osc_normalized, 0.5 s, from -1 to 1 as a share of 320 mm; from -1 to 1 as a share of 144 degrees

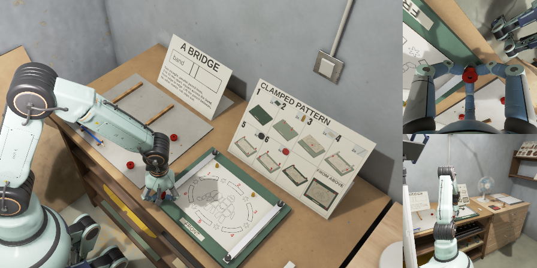R 311 -243 44, -1 0 -100, -30 95 1, 25, tips 0 -21 133, 17 10 133, -18 10 133. Base. Camera -45 -781 1147, 44 45 -78, 72 -70 1

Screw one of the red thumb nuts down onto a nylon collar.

[0.000, 0.001, 0.001, 0.001, 0.000, 0.095, 0.90, 0.000, 0.007, -0.007, -0.013, -0.011, -0.010, 0.017, -0.009, -0.011, 0.000, 0.000, 0.000]
